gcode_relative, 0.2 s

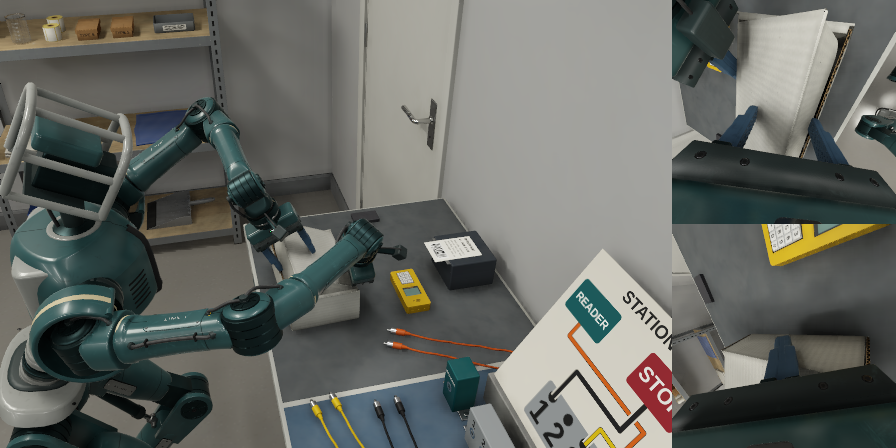R 583 -33 924, 5 55 -83, 2 -83 -55, 0. L 456 -9 971, 43 2 -90, -90 -1 -43, 72. Base. Camera 298 -1069 1796, 19 80 -57, 97 -23 0

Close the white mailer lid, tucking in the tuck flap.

T2 G91 G1 X-6.4 Y-1.1 Z-0.7 A0.0 B6.3 C0.7 S83.0
